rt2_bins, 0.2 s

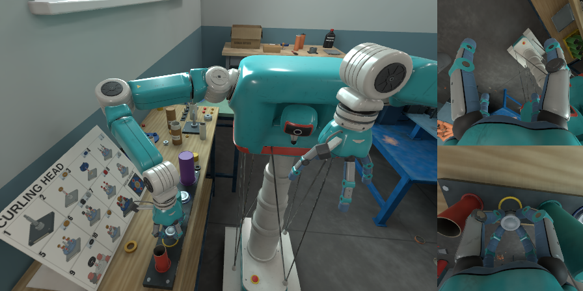R 369 -389 67, 0 0 -100, -77 64 0, 30, tips 0 -21 123, 22 0 123, 0 23 123, -22 0 123. L 418 -22 356, 0 0 -100, 0 -100 0, 126, tips 0 73 123, 73 0 123, 0 -73 123, -73 0 123. Base. Camera 768 -230 663, -82 -4 -57, -6 100 2

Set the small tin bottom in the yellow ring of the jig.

0 128 128 126 128 128 128 224 128 128 128 128 128 128 128 128 128 128 128 128 128 128 128 128 128 128 0 128 128 128 128 128 128 128 128 128 128 128 128 128 128 128
